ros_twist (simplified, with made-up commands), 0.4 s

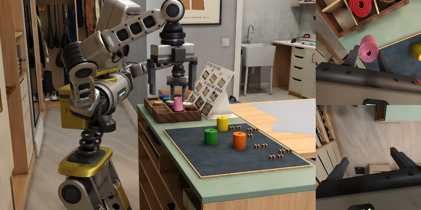R 378 -413 390, 0 0 -100, 81 59 0, 110. L 272 489 146, 0 -1 -100, 97 -24 0, 48. Base. Camera 532 -1431 602, -18 95 -24, 98 19 -1

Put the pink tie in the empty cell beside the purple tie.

right_twist: {linear: {x: 0.000, y: 0.000, z: 0.000}, angular: {x: 0.00, y: 0.00, z: 0.00}}
right_gripper: {position: 0.110}
left_twist: {linear: {x: -0.149, y: 0.178, z: -0.001}, angular: {x: 0.00, y: -0.01, z: 0.02}}
left_gripper: {position: 0.047}
cmd_vel: {linear: {x: 0.000, y: 0.000}, angular: {z: 0.000}}
